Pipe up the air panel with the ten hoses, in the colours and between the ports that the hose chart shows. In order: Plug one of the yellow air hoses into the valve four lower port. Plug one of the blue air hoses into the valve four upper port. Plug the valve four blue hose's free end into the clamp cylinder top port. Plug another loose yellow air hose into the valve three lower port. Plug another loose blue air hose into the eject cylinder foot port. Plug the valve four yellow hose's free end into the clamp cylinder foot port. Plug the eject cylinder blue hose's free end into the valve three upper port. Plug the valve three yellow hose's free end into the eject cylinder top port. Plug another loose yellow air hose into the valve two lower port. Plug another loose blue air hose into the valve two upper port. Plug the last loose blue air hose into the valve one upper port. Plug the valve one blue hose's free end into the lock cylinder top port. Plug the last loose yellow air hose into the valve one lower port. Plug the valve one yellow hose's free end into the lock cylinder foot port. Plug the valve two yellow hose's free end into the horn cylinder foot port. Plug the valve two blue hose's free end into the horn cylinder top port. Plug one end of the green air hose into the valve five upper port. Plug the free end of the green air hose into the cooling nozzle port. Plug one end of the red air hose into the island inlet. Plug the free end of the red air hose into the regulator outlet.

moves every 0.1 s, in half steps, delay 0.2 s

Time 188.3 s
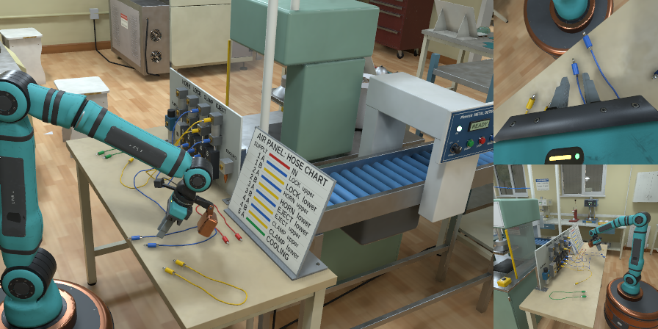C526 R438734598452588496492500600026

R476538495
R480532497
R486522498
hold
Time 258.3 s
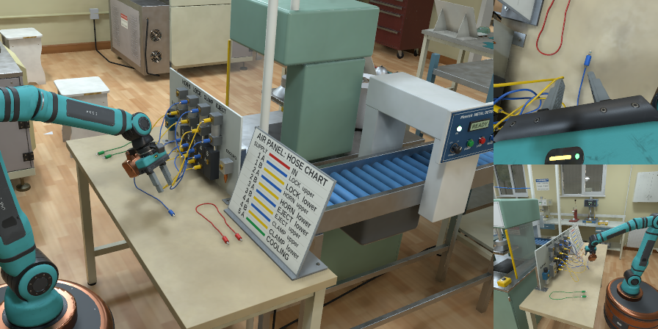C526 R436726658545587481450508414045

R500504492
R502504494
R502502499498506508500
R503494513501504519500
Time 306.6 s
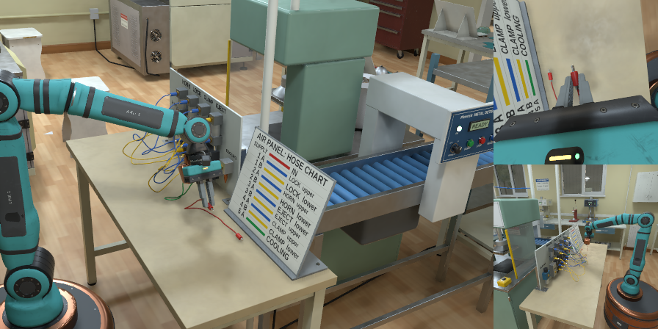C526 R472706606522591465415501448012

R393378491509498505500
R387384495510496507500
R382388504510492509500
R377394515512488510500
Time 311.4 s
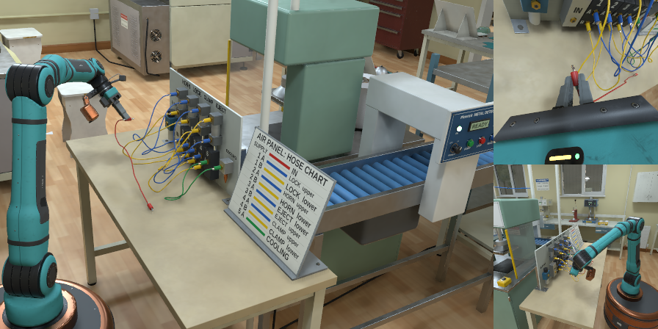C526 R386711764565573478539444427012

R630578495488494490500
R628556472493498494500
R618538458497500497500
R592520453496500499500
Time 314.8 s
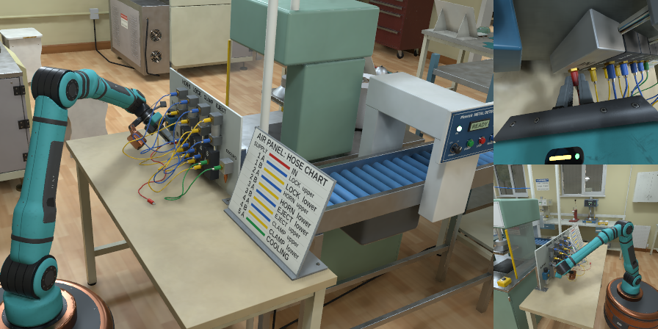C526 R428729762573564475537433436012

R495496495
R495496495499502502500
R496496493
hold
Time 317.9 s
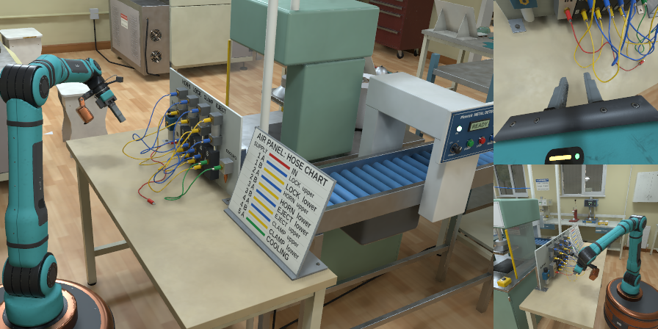C526 R375704750554583488531467411031

R474486347534544514500
R503500343529546508500
R524510342524546505500
R543518348518544501500
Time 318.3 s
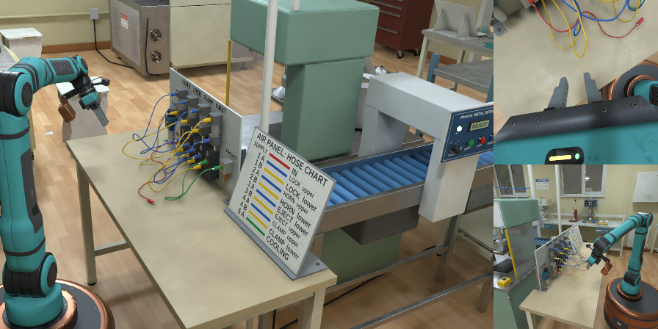C526 R368701726545589494509489401031

R556524352513544497500
R571532358509544496500
R582540365505544495500
R590550374502542494500
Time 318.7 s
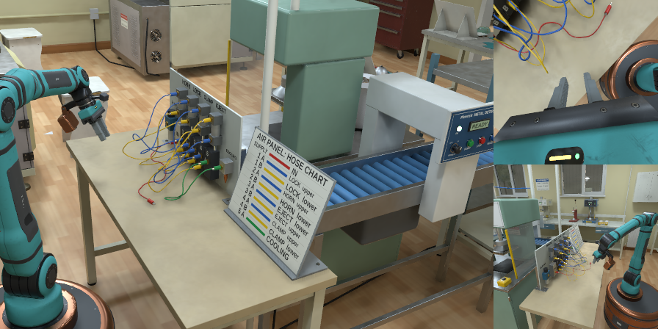C526 R377705700544589491482499402031

R593558383498540493500
R598568395495538495500
R601574408497536495500
R599578428497532497500
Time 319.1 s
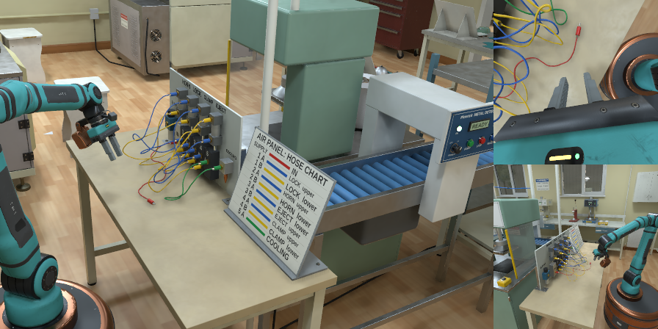C526 R393715679543588481459500409031

R590572446499526498500
R574562465499518498500
R557546476501512498500
R533526486
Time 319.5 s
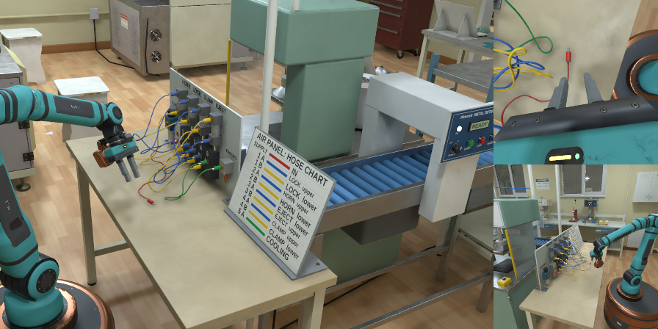C526 R409728668540588473443500418031

hold
hold
R500498500500500500500
hold
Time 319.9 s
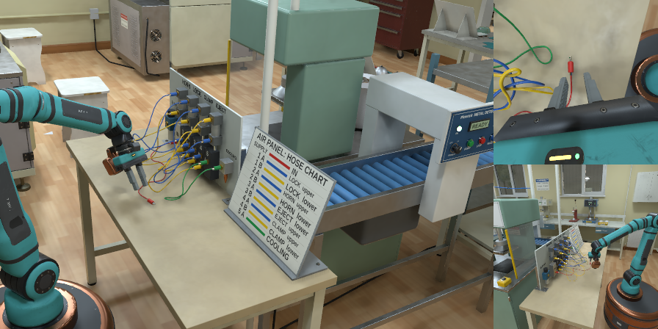C526 R413732667539588472441500419031

R500500500
R507508498
R516520496
R526534495498502499500
R531542494
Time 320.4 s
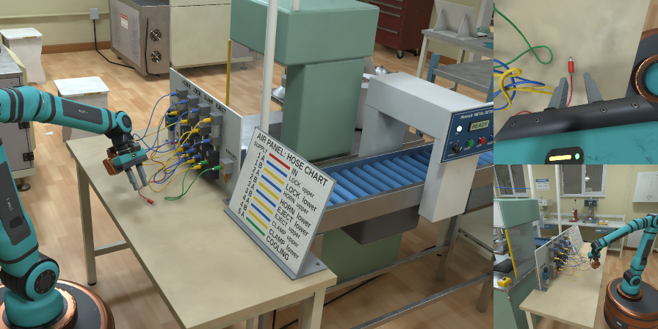C526 R413732667539588472441500419031

R529544492
R524540490
R517532490
R510522493
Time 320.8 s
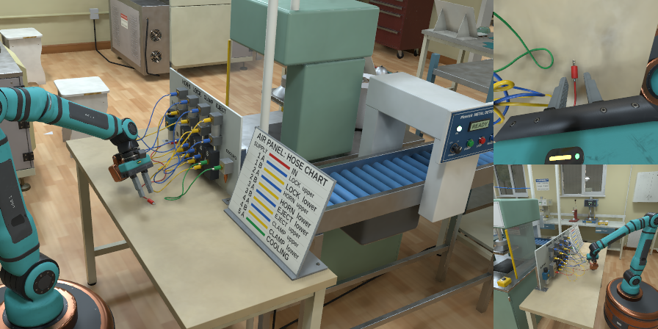C526 R419740666539587471440499420031

R505510495
R501502496
hold
R499498498500500500469
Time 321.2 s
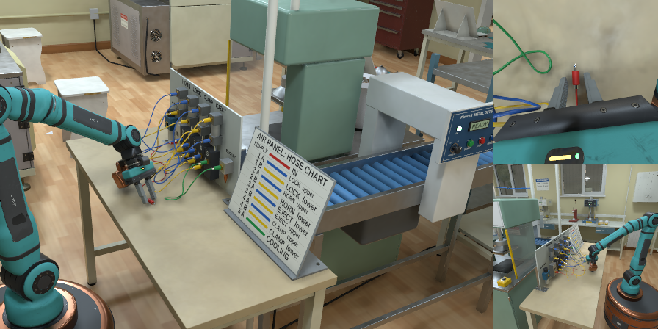C526 R421744665539587471440500420031

hold
hold
hold
hold
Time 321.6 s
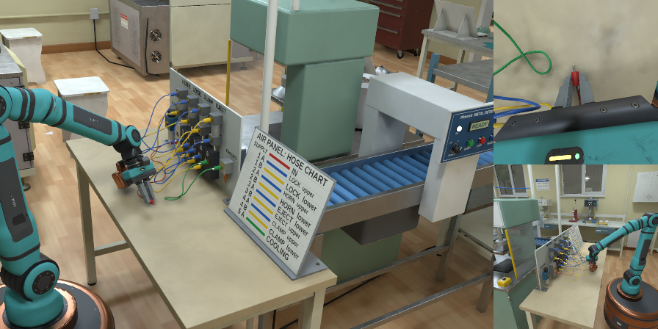C526 R421744665539587471440499420013

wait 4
R498500499
hold
hold
R482476499502500501500
R460454501503498503500
R427428509505492504500
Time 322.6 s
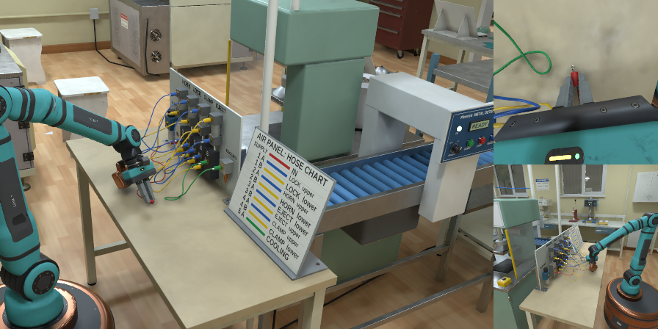C526 R420743665539587471440499420012

R404420523507486506500
R386424545505480505500
R379436568503476505500
R379452589501470504500
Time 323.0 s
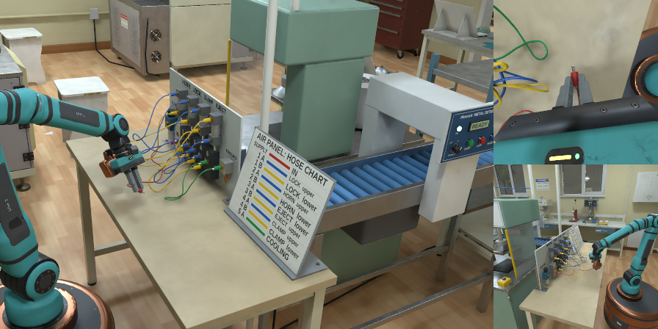C526 R405731668539589476446501416012

R384462602501466504500
R395468616501464504500
R402472626501462502500
R410476635501460502500
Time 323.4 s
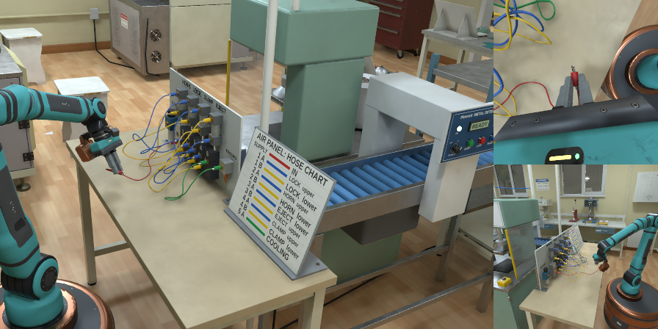C526 R386723685541590484463500407012

R413480638500458500500
R421482640498458499500
R426484643496456499500
R439486649494456498500
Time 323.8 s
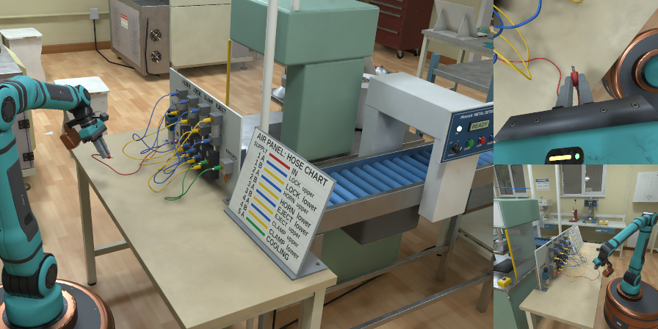C526 R371719708544590494486500401012

R455488653492454498500
R478490658491454495500
R501492658491454493500
R531494654492456492500
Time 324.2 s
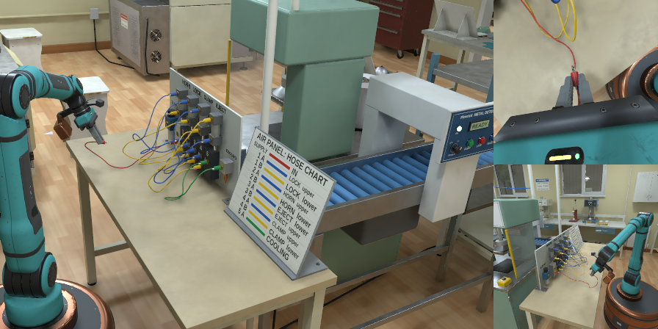C526 R362717735545589501513495401012

R557496643492458492500
R589498627494464492500
R613500607496468493500
R633504587500474494500
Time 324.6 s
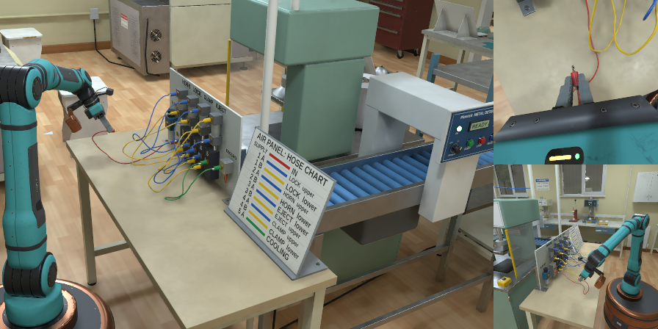C526 R370717760548587508537488408012

R640504573501480496500
R635504561501488498500
R622502553501494498500
R598502542
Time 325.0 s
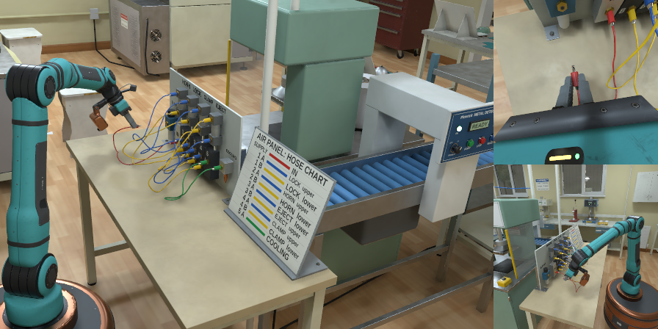C526 R393718775548587514548487414012

R574500533502498499500
R543498518
R521498506
hold
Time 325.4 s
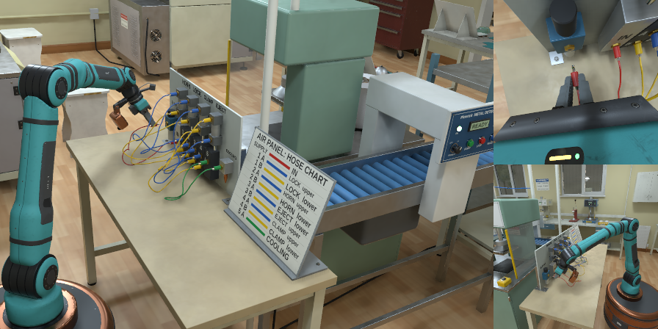C526 R407719781548586514550487414012

hold
R501498498
hold
hold
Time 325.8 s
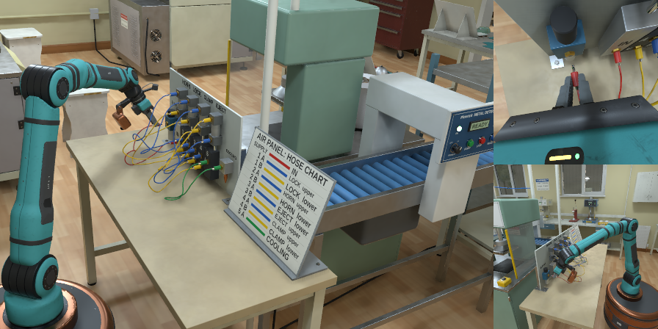C526 R408719782549586515550487414012

R504498501
R509500505
R514500508
R518498509
R519498507
